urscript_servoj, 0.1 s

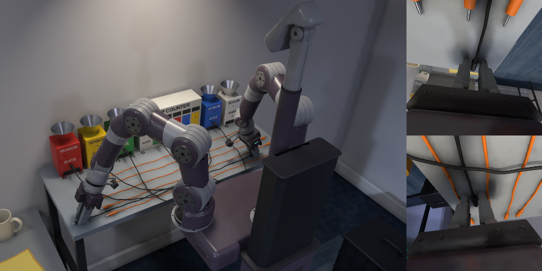R joints 7 4 56 99 -55 30 134, 350 -314 817, -1 -41 -91, 100 0 0, 21. L joints 31 7 57 89 -57 25 111, 340 451 817, -1 40 -92, -100 -1 0, 20. Torso joints 630. Base. Camera -717 739 1907, 67 -48 -57, -55 -83 7
servoj([0.1189, 0.0626, 0.9811, 1.7332, -0.9538, 0.5170, 2.3306]) # right
rq_move(199) # right
servoj([0.5480, 0.1247, 0.9984, 1.5567, -0.9966, 0.4276, 1.9433]) # left
rq_move(200) # left
set_torso([0.630])
set_base([0.000, 0.000, 0.0000])

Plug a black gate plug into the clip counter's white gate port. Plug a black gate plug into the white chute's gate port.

servoj([0.1182, 0.0733, 0.9768, 1.7306, -0.9455, 0.5200, 2.3220]) # right
rq_move(255) # right
servoj([0.5503, 0.1244, 1.0023, 1.5553, -1.0005, 0.4257, 1.9453]) # left
rq_move(254) # left
